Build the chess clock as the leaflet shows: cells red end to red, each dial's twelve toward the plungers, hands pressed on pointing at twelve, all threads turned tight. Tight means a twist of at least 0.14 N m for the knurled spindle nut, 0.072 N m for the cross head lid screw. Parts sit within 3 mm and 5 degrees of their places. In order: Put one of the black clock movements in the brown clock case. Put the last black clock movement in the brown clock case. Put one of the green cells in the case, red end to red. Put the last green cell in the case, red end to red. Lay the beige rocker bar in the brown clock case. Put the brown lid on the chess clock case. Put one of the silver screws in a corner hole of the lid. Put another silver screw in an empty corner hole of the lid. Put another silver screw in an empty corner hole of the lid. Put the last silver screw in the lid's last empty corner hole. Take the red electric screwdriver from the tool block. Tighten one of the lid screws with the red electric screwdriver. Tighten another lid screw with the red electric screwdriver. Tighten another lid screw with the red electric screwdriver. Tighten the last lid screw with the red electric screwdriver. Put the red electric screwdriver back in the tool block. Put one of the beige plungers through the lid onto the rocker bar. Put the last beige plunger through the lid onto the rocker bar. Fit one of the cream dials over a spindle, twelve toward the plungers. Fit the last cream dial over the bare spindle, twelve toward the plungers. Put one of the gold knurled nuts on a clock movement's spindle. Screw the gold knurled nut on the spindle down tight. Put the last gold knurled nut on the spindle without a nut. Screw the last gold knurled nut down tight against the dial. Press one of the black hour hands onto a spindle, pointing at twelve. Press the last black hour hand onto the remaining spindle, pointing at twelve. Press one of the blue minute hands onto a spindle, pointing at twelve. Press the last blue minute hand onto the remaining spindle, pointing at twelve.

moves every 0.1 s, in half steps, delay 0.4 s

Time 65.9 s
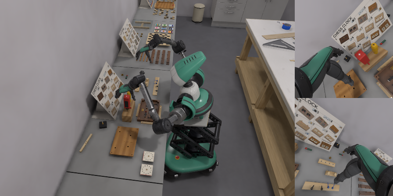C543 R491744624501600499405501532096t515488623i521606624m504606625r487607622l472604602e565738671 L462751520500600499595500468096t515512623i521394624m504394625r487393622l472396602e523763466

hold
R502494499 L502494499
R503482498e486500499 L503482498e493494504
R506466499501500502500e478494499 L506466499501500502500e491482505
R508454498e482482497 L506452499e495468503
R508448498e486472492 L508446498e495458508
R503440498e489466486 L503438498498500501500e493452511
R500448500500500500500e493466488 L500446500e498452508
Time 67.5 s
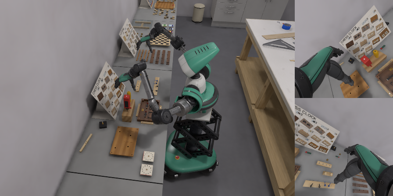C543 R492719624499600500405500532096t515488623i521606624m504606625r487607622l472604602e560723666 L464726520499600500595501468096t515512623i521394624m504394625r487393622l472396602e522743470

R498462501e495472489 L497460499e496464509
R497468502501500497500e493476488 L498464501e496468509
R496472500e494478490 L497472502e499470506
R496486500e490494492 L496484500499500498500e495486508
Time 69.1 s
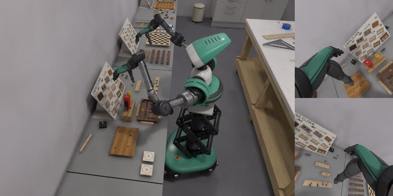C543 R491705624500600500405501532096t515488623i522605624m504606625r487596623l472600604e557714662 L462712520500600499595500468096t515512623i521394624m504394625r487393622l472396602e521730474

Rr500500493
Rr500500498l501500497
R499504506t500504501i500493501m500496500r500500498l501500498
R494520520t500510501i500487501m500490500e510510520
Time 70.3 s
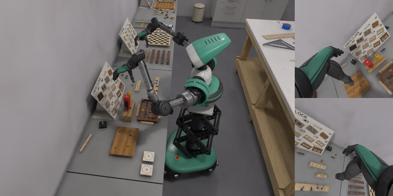C543 R484721642501600500405501532075t515501624i524591625m506592625r490540567l479539560e566719674 L462712520500600499595500468096t515512623i521394624m504394625r487393622l472396602e520730474

R463584600501504502500t500498500
R465586599
R467588595501502502500
R468592593
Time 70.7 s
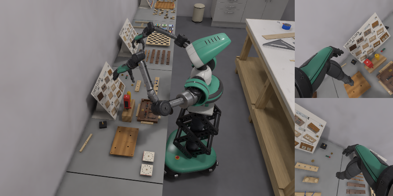C543 R475741665501600499406501534072t515503625i524590625m506591625r490540566l479539559e570729681 L462712520500600499595500468096t515512623i521394624m504394625r487393622l472396602e520730474

R467596588501502502500
R467602581
R470608574501504502500
R475612567
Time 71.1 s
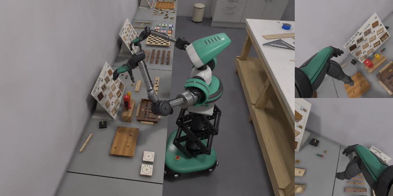C543 R469757682500600499407501535072t515503625i524590625m506591625r490540566l479539559e571738683 L462712520500600499595500468096t515512623i521394624m504394625r487393622l472396602e520730474

R479614557
R483610545
R487596532
R491570520
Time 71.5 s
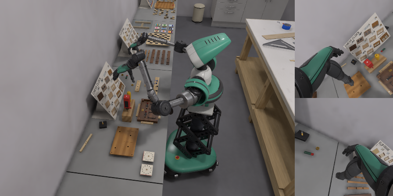C543 R462782700500600499407501537072t515503625i524590625m506591625r490540566l479539559e569746681 L462712520500600499595500468096t515512623i521394624m504394625r487393622l472396602e520730474

R494544509
R497518502
R498504501502500499500
hold
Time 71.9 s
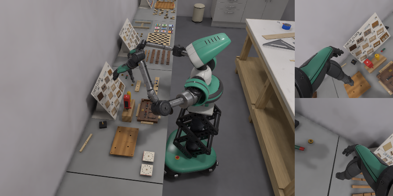C543 R460799706500600499407500537072t515503625i524590625m506591625r490540566l479539559e565753677 L462712520500600499595500468096t515512623i521394624m504394625r487393622l472396602e520730474

hold
hold
B500501503
B501506515
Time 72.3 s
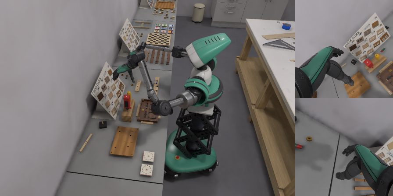C543 R460802707500600500407500538072t515503625i524590625m506591625r490540566l479539559e564753676 L462712520500600499595500468096t515512623i521394624m504394625r487393622l472396602e520730474

B502514532
B502522549
B502526559
B502528563
B503526559
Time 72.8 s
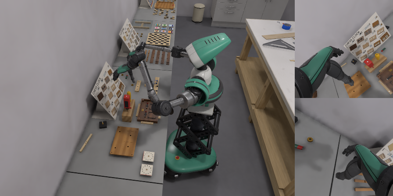C543 R453802699500600499406500533072t515503625i524590625m506591625r490540566l479539559e558753672 L464711513500600499596500472096t515512623i521394624m504394625r487393622l472396602e523730468

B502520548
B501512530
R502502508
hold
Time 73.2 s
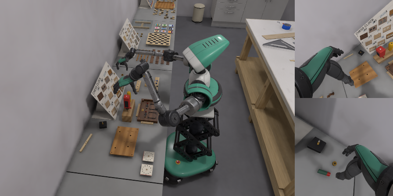C543 R430802664500600500402500519072t515503625i524590625m506591625r490540566l479539559e537753652 L469713481500600500599500487096t515512623i521394624m504394625r487393622l472396602e538730445

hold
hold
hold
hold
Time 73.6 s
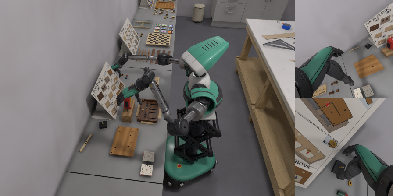C543 R423802647500600500401500512072t515503625i524590625m506591625r490540566l479539559e531753645 L475712468500600500600500494096t515512623i521394624m504394625r487393622l472396602e543730439

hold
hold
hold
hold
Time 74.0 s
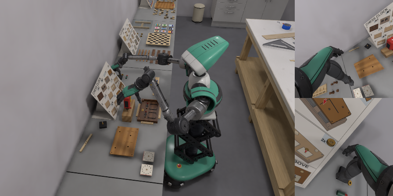C543 R422802647500600500401500512072t515503625i524590625m506591625r490540566l479539559e531753645 L474712468500600499600500494096t515512623i521394624m504394625r487393622l472396602e543730439

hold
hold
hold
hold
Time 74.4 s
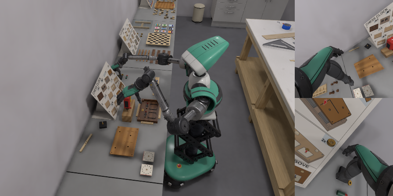C543 R423802648500600500401500512072t515503625i524590625m506591625r490540566l479539559e531753645 L474712469500600499600500494096t515512623i521394624m504394625r487393622l472396602e543730439

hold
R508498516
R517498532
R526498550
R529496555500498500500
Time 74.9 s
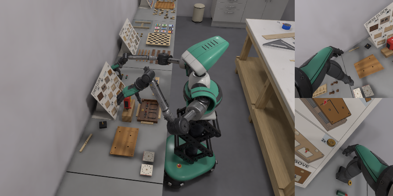C543 R423802648500600500401500512072t515503625i524590625m506591625r490540566l479539559e531753645 L474712469500600499600500494096t515512623i521394624m504394625r487393622l472396602e543730439

R526500550
R518504533
R508504516
hold
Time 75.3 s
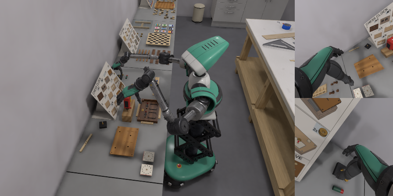C543 R427801657500600500401500511072t515503625i524590625m506591625r490540566l479539559e535754652 L474712469500600499600500494096t515512623i521394624m504394625r487393622l472396602e543730439

R500498500
hold
hold
hold
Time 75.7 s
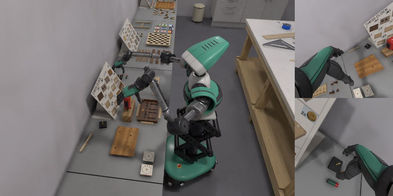C543 R429802661500600500401500511072t515503625i524590625m506591625r490540566l479539559e537755654 L474712469500600499600500494096t515512623i521394624m504394625r487393622l472396602e543730439

R498516501
R497534502
R498548501
R500548500
R500544500
R500536500t500502500i500497500m501497500
